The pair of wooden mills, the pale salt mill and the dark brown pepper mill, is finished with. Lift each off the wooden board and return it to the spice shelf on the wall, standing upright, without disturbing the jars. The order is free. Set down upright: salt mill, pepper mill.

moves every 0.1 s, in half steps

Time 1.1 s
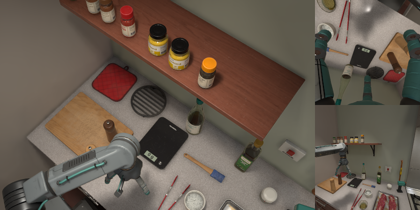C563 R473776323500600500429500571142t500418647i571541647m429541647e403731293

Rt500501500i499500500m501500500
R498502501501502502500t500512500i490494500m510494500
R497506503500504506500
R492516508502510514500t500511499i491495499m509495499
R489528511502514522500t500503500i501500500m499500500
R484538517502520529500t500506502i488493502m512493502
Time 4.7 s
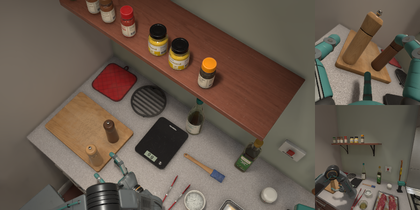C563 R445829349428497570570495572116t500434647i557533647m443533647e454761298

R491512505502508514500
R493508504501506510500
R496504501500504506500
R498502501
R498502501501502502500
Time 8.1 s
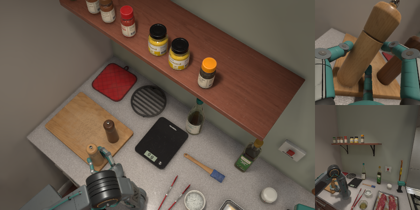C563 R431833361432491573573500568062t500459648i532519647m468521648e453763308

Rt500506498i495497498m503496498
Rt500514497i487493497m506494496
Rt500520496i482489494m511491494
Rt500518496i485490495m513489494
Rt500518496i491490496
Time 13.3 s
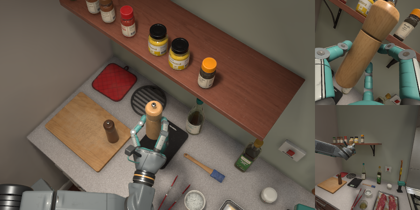C563 R499713345526490596597499474050t500458647i524516645m476517645e406705284

R582392474500538500500
R584394473500538500500
R586396475502540499500
R593400477502542499500
R596404478502544499500
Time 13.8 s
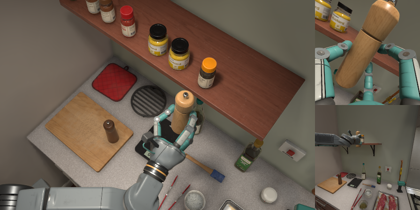C563 R516692340549490587587499451050t500458647i524516645m476517645e408706284

R597414482502548499500
R596426487502550499500
R589444492501550498500
R580458497499550498500
R566474501499548498500
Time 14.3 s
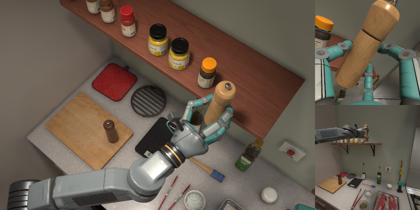C563 R539675336577489563563499422050t500458647i524516645m476517645e417708288

R552482502501544498500
R538492502501536498500
R528494503499528498500
R519498503499522498500
R513498503500516500500
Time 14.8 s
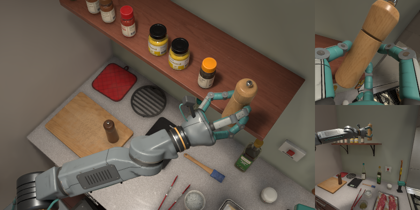C563 R547673336590489542543499410050t500458647i524516645m477517645e420710293

R507498502500512500500
R504498501500508500500
R504498501502506499500
R504498499502506499500
hold
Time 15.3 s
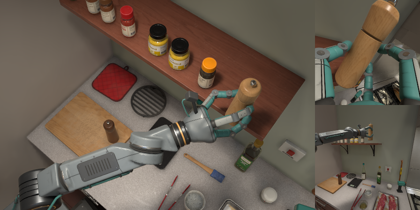C563 R549673336593488535535500406050t500458647i524516645m476517645e421711294

R500498500
R500498500500502500500
hold
R500498500
hold
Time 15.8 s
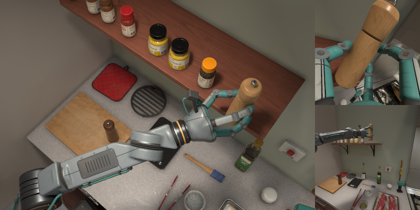C563 R549673336593488533534499406050t500458647i524516645m476517645e421711295

hold
hold
R508498500
R519498503
R539500508
R557502512
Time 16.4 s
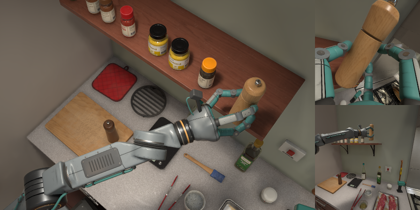C563 R551673336594488533534500406050t500458647i524516645m476517645e425713296

R571504516500498500500
R574510519
R563522518499496498500
R547532514
R527530507
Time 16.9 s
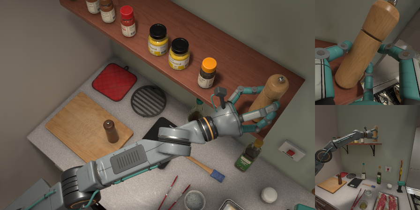C563 R567677341593489535535499406050t500458647i524516645m476517645e444726301

R511526503
R502520501
R498514499
hold
hold
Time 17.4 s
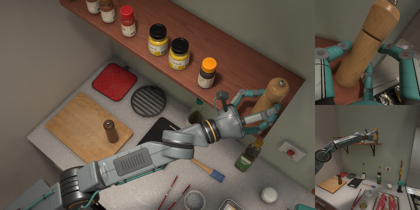C563 R568681341593487535536499407050t500458647i524516645m477517645e442724300

hold
hold
R500498500500500500500
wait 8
Rt500510498i499496499m502495499
Rt500499500i499500500m501500500
Rt500498500i502501500m498501500
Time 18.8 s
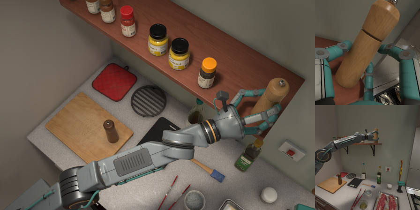C563 R568681341593487535535499407052t500457647i524517645m477518645e442724300

Rt500496500i504501500m496501500
Rt500491500i515507501m485507501
Rt500487499i521510500m478509500
Rt500493500i515507501m483506501
Rt500501499m491502500
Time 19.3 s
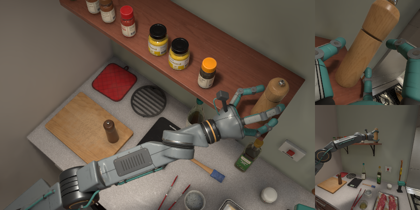C563 R568681341593487535535499407086t500445647i542525646m459526646e442724300

Rt500505500
hold
hold
hold
R489500497499500502500t500497500i502501500m498501500
R478502494498500507500
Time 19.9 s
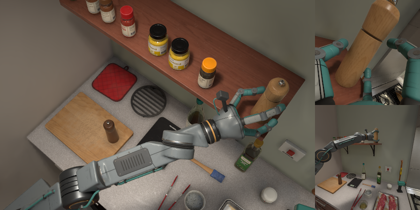C563 R568681341593488535535499407086t500449647i544525647m456525646e442724300

R459502486495498512500
R444502478493492514500
R427508474491484519500
R414518473488476524500
R404536480486468526500
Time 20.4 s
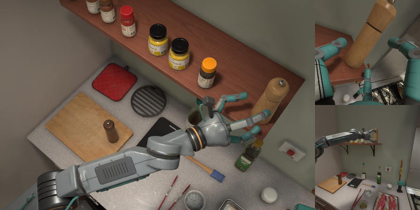C563 R558683337591498541541498409089t500447647i545526647m455526646e429714294

R399554488486466526500t500495500i505503500m495503500
R401570496488464524500t500487500i512507500m488507500
R404582503491464519500
R411594508494464516500
R414602513495464514500
